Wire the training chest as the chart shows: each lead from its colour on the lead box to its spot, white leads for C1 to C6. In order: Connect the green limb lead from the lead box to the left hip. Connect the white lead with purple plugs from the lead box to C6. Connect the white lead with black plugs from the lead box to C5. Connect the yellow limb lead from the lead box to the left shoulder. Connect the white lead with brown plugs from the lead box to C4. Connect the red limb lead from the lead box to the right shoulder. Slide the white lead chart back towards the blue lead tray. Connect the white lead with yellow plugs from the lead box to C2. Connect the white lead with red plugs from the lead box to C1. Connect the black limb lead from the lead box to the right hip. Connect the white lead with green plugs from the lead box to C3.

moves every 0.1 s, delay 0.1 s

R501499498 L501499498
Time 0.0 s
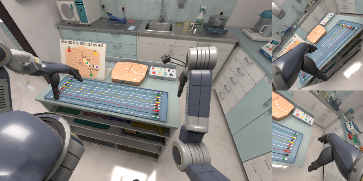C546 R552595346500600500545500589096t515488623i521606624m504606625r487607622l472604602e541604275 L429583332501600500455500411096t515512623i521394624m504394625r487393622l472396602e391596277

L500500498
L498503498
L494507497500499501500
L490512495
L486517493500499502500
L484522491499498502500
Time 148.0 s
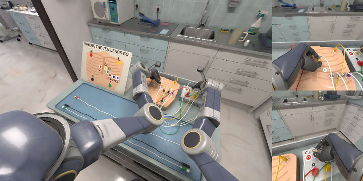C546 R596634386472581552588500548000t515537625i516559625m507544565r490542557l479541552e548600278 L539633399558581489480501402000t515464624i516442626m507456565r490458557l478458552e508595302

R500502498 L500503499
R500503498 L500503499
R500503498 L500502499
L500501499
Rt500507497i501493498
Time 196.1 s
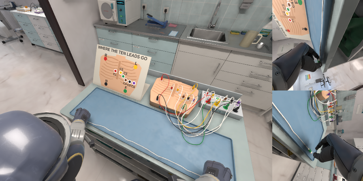C546 R576642262554580474543500590003t515534625i516560626m506544574r490540566l478539560e568630187 L412650338427557537455500410002t515466625i516443625m506456572r490459563l478460558e443624220

R500500500
R501502500499500499500
R506510502497500495500
R510518503496500491500
R508519503495500489500
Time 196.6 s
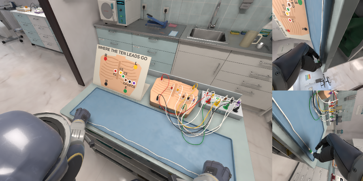C546 R578645262558576472543500590003t515534625i516560626m506544574r490540566l478539560e568630187 L412650338427557537455500410002t515466625i516443625m506456572r490459563l478460558e443624220

R505516502495500489500
R502512501496500490500
R500510501496500492500
R500508502498500495500
R501507502
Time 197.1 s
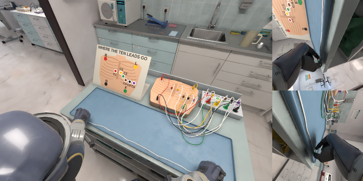C546 R580651263571562466544500590004t512533624i516560626m506544574r490540566l478539560e568631189 L412650338427557537455500410002t515466625i516443625m506456572r490459563l478460558e443624220

Rt505501500
Rt506502500i501496500
R502504499i501495500
Rt505502500i500494500
R502504499499500501500i501493500
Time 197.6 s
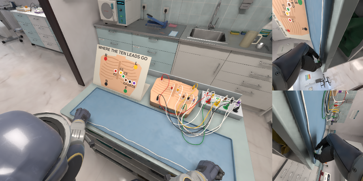C546 R580652264572561466543499590005t510532624i516558626m506544574r490540566l478539560e568631190 L413650338427557537455500410002t515466625i516443625m506456572r490459563l478460558e444624220

Ri501493499
Rt505504499i501496498m500500499r500500499l501500499
R501503498t503505499i501496498m500500498r500500498
R501498498t502505499l500500498
R500492497499501499500i501495499m500500498
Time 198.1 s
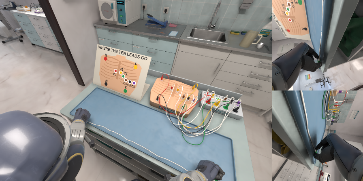C546 R580652264572561466543499590002t514534624i516556626m506544573r490540565l479539559e568631190 L412650338427557537455500410002t515466625i516443625m506456572r490459563l478460558e443624220

R496489494499501498500l500500499
R491492490499500498500
R489497486499501498500
R489502485499501498500
R493506490
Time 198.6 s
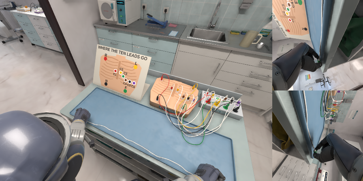C546 R576648259573558464545499590001t514534624i516556626m506544571r490540564l479539558e569631190 L412650338427557536455500410002t515466625i516443625m506456572r490459563l478460558e443624220

R498506497
R500504500e496500497
hold
hold
hold
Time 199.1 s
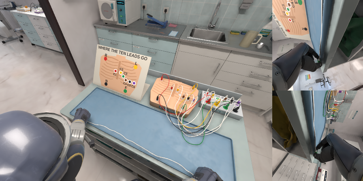C546 R575650257574557464545500589002t513533624i516556626m506544571r490540564l479539558e569631189 L412650338427557537455500410002t515466625i516443625m506456572r490459563l478460558e443624220

R499492502t501506499i501494498r500501499 L505490499500500499500t500495498i500503499
R498483505501500501500t501511497i502489496m500500499r500501498l500500499 L511479499500499497500t501493498i501505499m500500497r500500498l501500498
R499475511504501505500t501512497i502488496m500500497r500500497l500500498 L520471501499497493500i501506499r500500497
R502470517507503509500t500509498i501492498r500500497l501501498 L528468503499496488500i501506498m500500497l501499498
R507469524509503511500m500500497r500500497l501501498 L536469505499495486500t501493498i501507498m500500497r500499498l500500498
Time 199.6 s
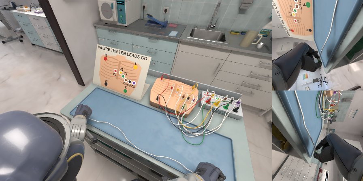C546 R575642261570563465546499589001t513534624i517555626m506544570r490541562l479539556e566632192 L419641338431563534458503409001t515465624i516443626m506456569r490459561l479460556e444626222

R511470529509503511500t501508498i501492497m500500497l500501498 L541472507498495486500t501494498i501506498m500500497r500499498l500500498
R514473532508503510500i501490496m500500497r500501498l500500498 L543475509498495487500t501492498i501507498m500500497r499499498l500500498
R516476534508503510500t502510497i502489496m500500497r500501498l500500498 L544478510498496488500t500491497i501508497m500500497r499499498l500499498
R518479534508502509500t502512497i502488496l500501498 L545480510498496489500t500492498i501507498m500500497r500499498l500499498
R519481534508502508500t502514496i502487496m500501498r499501498 L546482511499496489500t500491497i501508497r500499498
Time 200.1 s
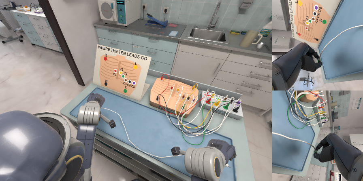C546 R581628278553580473552495585001t513534625i517555626m506544565r490541558l479540553e550637210 L443627343446580527467510406000t515465624i516443625m506456565r490458558l478459553e450635243

R520482534508502508500t502515495i502486494m500501498l500501499 L547484511499496489500t501493498i501507498l500499499
R520484535508502509500t502516495i502484494 L547485511498497490500t501491498i501509497
R521485535507502508500r500501499l500500499 L547485511499497490500t501493498i501507498
R521487535507502508500e493484545 L547486511499497490500t501491497i501508497
R521488535508502508500e496482542 L547488512499497490500t501493498i501507498
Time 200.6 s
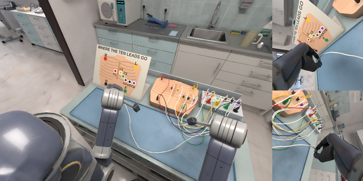C546 R592619298538591482557493582001t512534625i516555626m506545563r490543557l478542551e541633237 L470619349461590522476513404000t515465624i516443625m506456564r490457557l478458551e462637268

R521489536508502508500e501480539 L547489512499497490500t501491497i501509497
R522490536507502508500 L548489512499497490500t501494498i501506498
R522491536507503508500 L548489512499496490500
R522492536508503508500 L548490512499496490500m500500501r500500501
R522493535508502508500 L547492512499497489500t501493498l501501501
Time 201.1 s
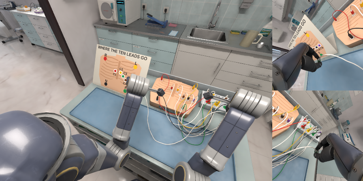C546 R604613319521597493562492578001t512534625i516555626m506545563r490543556l478542551e542621259 L497614356477596517486514402001t515465624i516443625m506456564r490457557l478458551e477631283

R522494535508502508500 L546492513499497489500t501491498i501507498l501500500
R522495536508503509500 L547493513499497489500t502490497i502509497m500500499r500500499
R523497536508503510500 L548494513500496488500t502489497i502511496
R523499536509503510500 L547495513500496488500t502488496i502512495m500499499l500500499
R522500536510503511500 L547496513499496487500t502487496i502514495
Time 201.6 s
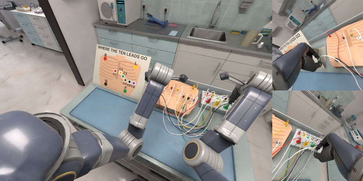C546 R617610340504600507567492574000t512534625i516555626m506545563r490543556l478542551e551608273 L525610363497599514496514401000t515464624i517443625m506456564r490457557l479458551e490622290

R521502534510503511500e519475514 L547498513499496486500i502513495
R520505531510504511500 L546500513499495486500m500500499
R517508528510504512500 L545502513499495485500
R515511524510503512500 L542505513499495483500
R513514521510503511500 L537509512499494482500
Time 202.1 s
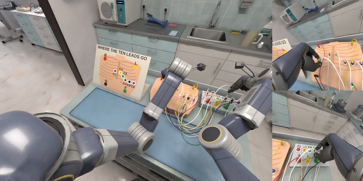C546 R628612359483595526573495568000t512534625i516555626m506545563r490543556l478542551e562595279 L552611371522597511508510401000t515465624i517444625m506455563r490457556l478458551e500613292

R510516517510504512500 L530512510499494482500
R507518513510504512500 L524515508499494482500
R505522509508504510500 L518519507499494482500
R503526506506503508500 L512523505499495484500
R502526504504501505500t504516495i503485494 L507526504499497490500
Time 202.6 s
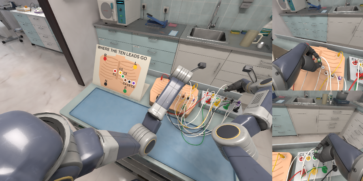C546 R633622367466584542578500563000t512534625i516555626m506545563r490543556l478542551e571591279 L568619376551585512521502402000t515465624i517444625m506455562r490457556l478458551e502613290

R500524502t504515495i503487495 L504528503500498496500t502488496i501511496
R499519500t503511497i501491497 L501524501t502493498i501506498
R498514499t502508498i500493498 L499518499t501494498i501506498m500500501l500500501
R499507498m500500501r500500501l501500501 L499508499i501506498m500501502r500500501
R499502498m500500502 L498502499
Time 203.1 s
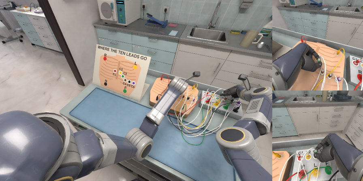C546 R633633369464582544578500563001t513534625i516556626m506545563r490543556l478542551e574594276 L570631377556582513524500403001t515465624i517443625m506455563r490457556l478458551e499617288

hold
hold
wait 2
R498498499
R498497499 L498498500
R498498499
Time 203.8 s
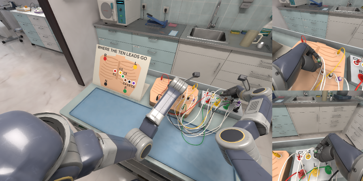C546 R633633369464582544578500563001t513534625i516556627m506545565r490543557l479542552e574594276 L570631377556582514524500403001t515465624i516443625m506456564r490458557l478458552e499617287

hold
hold
R498500499 L499501499
R499501499 L500502499
R499502498 L500503499
R499501498 L500502499
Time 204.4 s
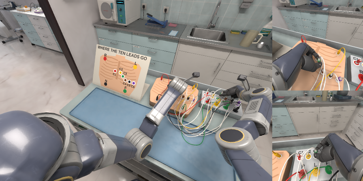C546 R633633369464582544578500563001t513534625i516556627m506545565r490543557l479542552e574594276 L570632377556582514524500403001t515465624i516443625m506456564r490458557l478458552e498617288

hold
hold
hold
R498500499501501500500 L499499498500500499500
R498500500502501499500 L499500498500500498500
R498501500 L499501499
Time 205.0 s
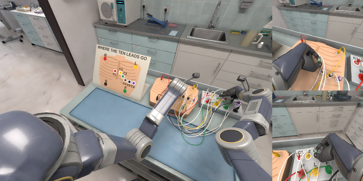C546 R633634369464582545578500562001t513534625i516556627m506545565r490543557l479542552e573595276 L570633377556582514524500403001t515465624i516443625m506456564r490457557l478458552e498618287

R498502499 L499502499
R498503499 L499503499
R499502499 L499503499
R499502499 L499503499
R499502499 L499503499
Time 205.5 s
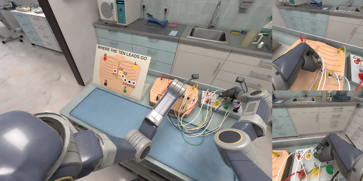C546 R633635369465582546579499562001t513534625i516556627m506545565r490543557l479542552e573596276 L570634377557581514524500403001t515465624i516443625m506456564r490457557l478458552e498618287

R499502498
Lt501492498i501507498m500500501l501500501
Rt503510497i502489496r500499501 Lt501491498i501508498m500499500l501500500
Rt503511497i502488496r500499500 Lt500490497i501510497m500499499r500500499
Rt502513496i502487495m500500499r500500499 Lt501489497i502512496l500500499
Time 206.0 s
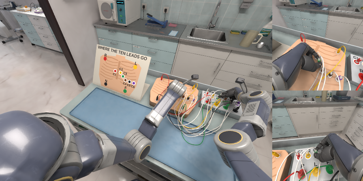C546 R633636369465581546579498562001t513534625i516555626m506545565r490543557l479542552e573596276 L571635377557581514524500403000t515464624i516443626m506456565r490457557l479459552e498618287

Rt502514496i502486495l500500499 Lt501487496i502513495m500500499
Rt503519494i503482493 Lt501485495i502515494
R498502499t504529488i505472486 Lm500500499r499499499
R498505500499499499500t505534485i507467482
R498507500497499498500t506534484m500500499
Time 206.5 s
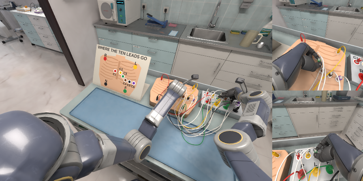C546 R633636369465581546579498562000t513534625i516554626m506545564r490542557l478541551e573596276 L571634377557581514524500403000t515464624i516444625m506455563r490457556l478459551e498618287

R499507499497500498500t506534484
R498509499496500498500r500501499 L499502500
R498511499495500497500
R498512499
R497513499497500499500
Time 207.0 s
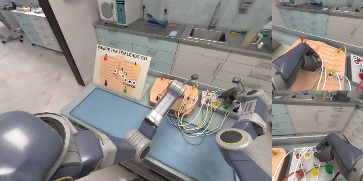C546 R634638370469585542578498562000t514535624i516554626m506545563r490543556l478541551e574595276 L571635377557581514524500403000t515464624i516444625m506455563r489457556l478458551e498618287

hold
hold
hold
R498506499t504528488i505471486
R497502499t504526490i505474488
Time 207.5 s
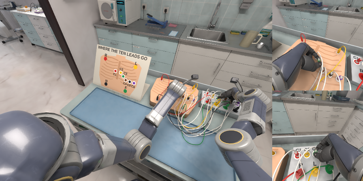C546 R634639370471587540579498562000t514535624i516554626m506545562r490543556l478541551e575595276 L571635377557581514524500403000t515464624i516444625m506455563r489457556l478458551e498618288

R498501499t503519493i503481492m500500502r500499502l500499501
Rt502506498i500497498m500499507r500497504l501499503
R498502498t502496500i499507499m500500508r500498508l501498507
Rt501495500i498509499m500501509r500499505l500499505
Rt501494500i498507499m500500504r500500504
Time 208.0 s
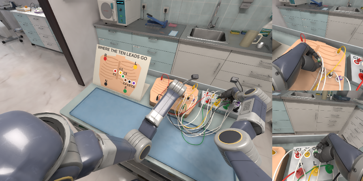C546 R633639369470587539578499562002t514534624i516559626m507544568r490541562l479540556e574595276 L571634377557581514524500403000t515464624i516444625m506455563r489457556l478458551e498618287

Rm500500505r500500504l500500502
Rt500499500i499500500m499501506r499500505
Ri500499500m499501506r499500505
R500498498m499501506l500500501
R501495497
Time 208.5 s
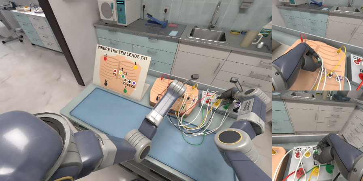C546 R633639369470587539578499562009t515530624i515564625m506544576r490540568l478539559e574595276 L571634377557581514524500403000t515464624i516444625m506455563r489457556l478458551e498618287

R503489494m500500502
R503483492t500504500i500497500m500500499r501500499l501500500
R499476489t500503499i500497499m501500497r501500497e492497504
R494473488t500502500i500498500m500500496
R487475489t500502500i500498500m500500497r500500498
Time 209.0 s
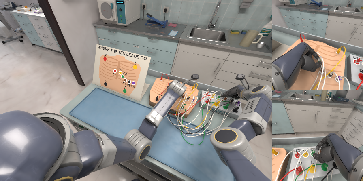C546 R633630365470587540578499562005t515533624i516561625m506544576r490540567l479539559e570596277 L570635377557581514524500403000t515464624i516444625m506455563r489457556l478458551e497618287

R482481491t501506499i501494499m500500497r500500497l500500499
R482486494t500501500i500499500m500499500r499500500l500499500
R485491496t500504499i500496499m500500499r500500499l500500499
R491495498t499497501i499503501m500500501r500500501l500500501
Rt500498501
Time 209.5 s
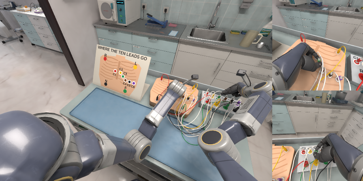C546 R626622362470587540578499562000t515536623i516557624m506544573r490540565l479539559e562598278 L571635377557581514524500403000t515464624i516444625m506455563r489457556l478458551e498618287

Rr500500501
hold
hold
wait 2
L499501500
L499502500
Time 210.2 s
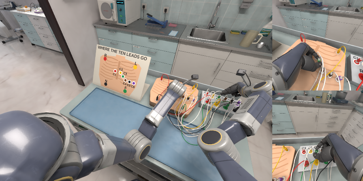C546 R626622362470587539578499562003t515534625i516560625m506544574r490540566l479539560e562598278 L571635377557581514524500403000t515464624i516444625m506455563r489457556l478458551e498618287

L499503500
hold
L499503499
hold
hold
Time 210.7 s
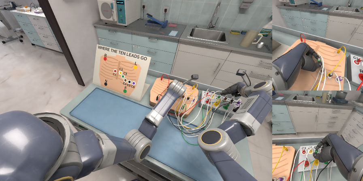C546 R626622362470587539578499562003t515534625i516560625m506544574r490540566l479539560e562598278 L571635377557581514524500403000t515464624i516444625m506455563r489457556l478458551e498618287

L498498499
L498494499
Lt501487496i502512496
L500496499t501492498i501508498
Lt501493498i501506498m500500501
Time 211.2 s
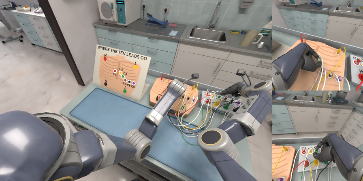C546 R625622362470587539578499562003t515534625i516560625m506544574r490540566l479539560e562598277 L570634377557581513524500403000t515464624i516444625m506455563r489457556l478458551e498618287

Li501507497r500501501
Lt501492498m500501502l501500501
Li501508498
L498500500502500498500
L498500499503500497500
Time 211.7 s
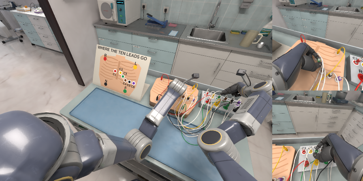C546 R625622362470587539578499562003t515534625i516560625m506544574r490540566l479539560e562598278 L571633377557581514524500403000t515465624i516443625m506456565r490458557l479459552e498618287

L499501499
L499502499
L499503499
L499503499
L499502499
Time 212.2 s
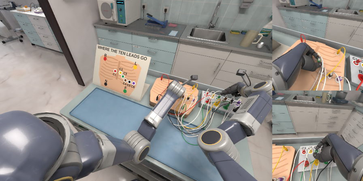C546 R625622362470587539578499562003t515534625i516560625m506544574r490540566l479539560e562598278 L571634377559579516524501403000t514465625i516443626m506456565r490458557l479459552e497619286

L499502499
hold
hold
L499501499
L499503500500500501500t501488497i502512496r500500501
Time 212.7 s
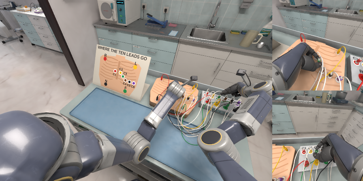C546 R625622362470587539578499562003t515534625i516560625m506544574r490540566l479539560e562598278 L571635377559579516524502403000t515465625i516443626m506456565r490458557l479459552e496620286

L499505500499500502500t502484495i503516494r500499500
L500506499499500504500t502480493i503519492m500499499
L500507499499500505500t503477491i504523490r500499499l500500499
L500508499498500506500t503474489i505525488m500499498r500500499
L499509500497500507500t503471487i505528486
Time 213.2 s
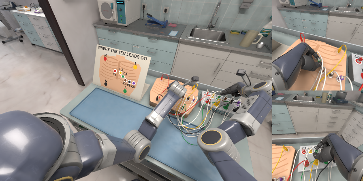C546 R626622362470587539578499562003t515534625i516560625m506544574r490540566l479539560e562598278 L571637377555582515523502403000t515464625i516444626m506455564r490457557l478459552e497619287

L499510499498500506500t503469485i506531484r500500499
L499511499498500504500t504467484i506532482
hold
Li506532483
R499500500
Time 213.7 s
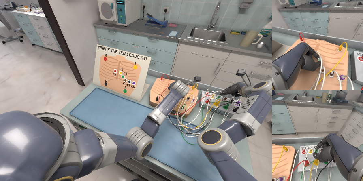C546 R626622362470587540578499562003t515534625i516560625m506544574r490540566l479539560e562598278 L571638378549586513523502403000t515463624i517444626m506455563r490457556l478459551e500616289

hold
Lt503470486i505529485
L498505499t502475489i504525488
R499499500t500497500i500504500 L498502499t502477491i504523490
L499501499t501484494i502517493m500500502r500501502l500500501
Rt500497500 L499501499500500501500t500496498i500504498m500501507r500502506l501502505
Lt500505500i499494500
